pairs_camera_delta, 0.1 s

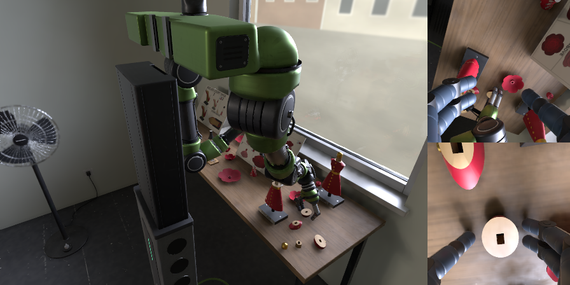R 450 338 1257, 8 84 54, -48 -45 75, 57, tips 0 -38 146, 12 36 146, -12 36 146. L 267 44 1260, 16 91 39, 59 -40 70, 55, tips 0 37 145, 12 -35 147, -12 -35 147. Base. Camera 1737, -2 -87 -49

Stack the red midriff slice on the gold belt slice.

R: position x=+0 y=+0 z=+0 grip=-5 thumb thumb_x=+0 thumb_y=+4 thumb_z=+0 index index_x=+0 index_y=-4 index_z=+0 middle middle_x=+0 middle_y=-4 middle_z=+0 | L: position x=+0 y=+0 z=+0 rotation rx=+0.0 ry=+0.0 rz=+0.0 grip=+1 thumb thumb_x=+0 thumb_y=+0 thumb_z=+0 index index_x=+0 index_y=+0 index_z=+0 middle middle_x=+0 middle_y=+0 middle_z=+0 | base forward=+0 left=+0 turn_left=+0.0
